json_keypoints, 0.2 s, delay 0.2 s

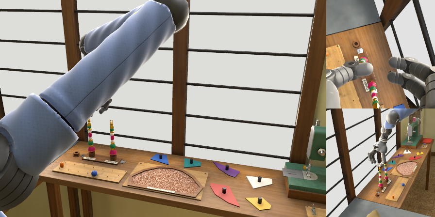R 820 -65 1011, 29 22 -93, 90 -40 18, 26, tips 0 -25 159, 15 23 160, -15 24 161. Camera -345 -691 1493, 91 24 -33, 25 -97 1
{"arm": {"points": [785.3, -90.9, 1122.9, 799.3, -55.8, 1006.7, 840.4, -74.3, 1015.1], "thumb": [0.0, -25.0, 158.8], "index": [15.2, 23.1, 160.3], "middle": [-15.2, 23.5, 160.6]}}

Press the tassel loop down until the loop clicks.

{"arm": {"points": [785.1, -90.7, 1114.9, 799.2, -55.8, 998.7, 840.5, -74.4, 1007.2], "thumb": [0.0, -25.4, 159.2], "index": [15.2, 22.8, 160.0], "middle": [-15.2, 23.6, 160.5]}}
